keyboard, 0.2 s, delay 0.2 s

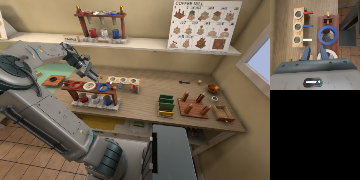R -265 434 539, 48 87 12, -3 15 -99, 32. Base. Head -83 46. Camera 1533, 0 72 70, 100 0 0

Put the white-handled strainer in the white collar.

> d6 f2 w8 e8 j1
